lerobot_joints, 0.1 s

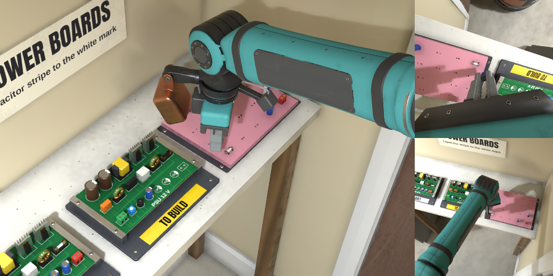R joints 2 7 104 0 70 -40, 707 -19 40, 0 0 -100, -61 79 0, 11. Camera 173 539 873, 48 -48 -73, -68 -73 3
{"j1.pos": 1.8, "j2.pos": 6.7, "j3.pos": 103.5, "j4.pos": 0.1, "j5.pos": 69.8, "j6.pos": -39.6, "grip.pos": 10}

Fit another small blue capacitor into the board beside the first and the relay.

{"j1.pos": -1.4, "j2.pos": 6.7, "j3.pos": 103.1, "j4.pos": 0.2, "j5.pos": 70.2, "j6.pos": -4.6, "grip.pos": 0}
